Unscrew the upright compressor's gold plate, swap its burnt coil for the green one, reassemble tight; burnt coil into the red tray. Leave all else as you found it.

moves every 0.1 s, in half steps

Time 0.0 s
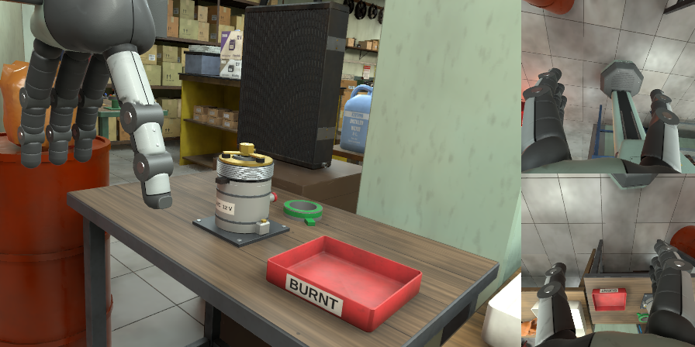C514 R470519332500600500424500565126t500425645i523574647m500574647r477574647e460437258 L374509397500600499576499434126t500576645i523426647m500426647r477426647e298429389

R499498499 L499498499
B502500500
B507500500
B514501500
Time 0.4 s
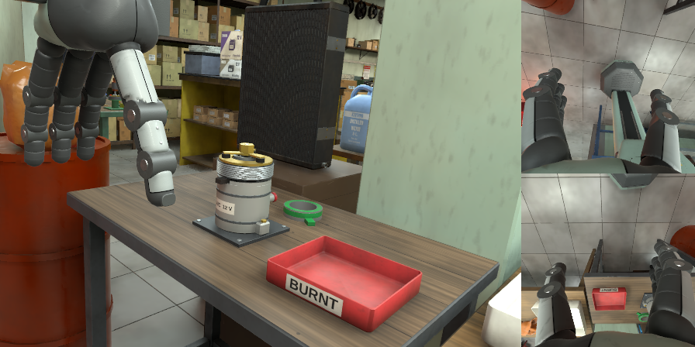C514 R471518333500600500424500565126t500425645i523574647m500574647r477574647e460437259 L375509398500600499576499434126t500576645i523426647m500426647r477426647e299429390

B521502500
B528502500
B535502500
B541503500
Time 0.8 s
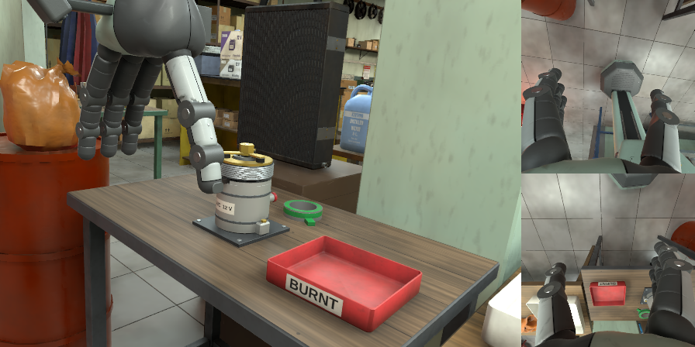C514 R479519345500600500424500565126t500425645i523574647m500574647r477574647e468437269 L383509409500600499576499434126t500576645i523426647m500426647r477426647e307429399

B544504500
B549504500
B552503500
B555504500
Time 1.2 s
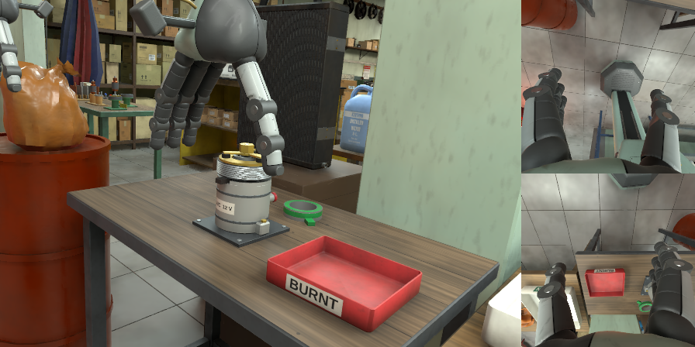C514 R493519362500600500424500565126t500425645i523574647m500574647r477574647e481437286 L396509427500600499576499434126t500576645i523426647m500426647r477426647e319429416

B557504501
B560504500
B560504500
B559504500
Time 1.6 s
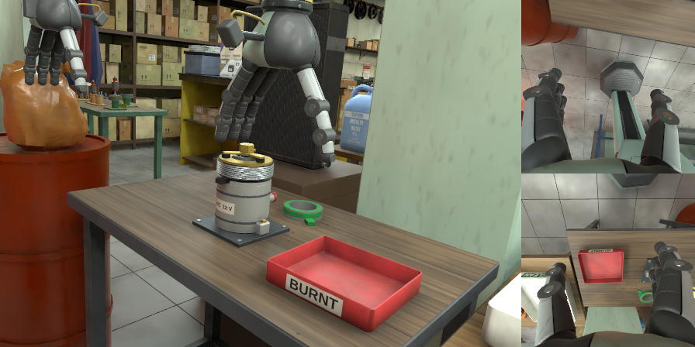C514 R509519384500600500424500565126t500425645i523574647m500574647r477574647e496437307 L413509448500600499576499435126t500576645i523426647m500426647r477426647e335429437

B557504501
B555504500
B554504500
B550504500
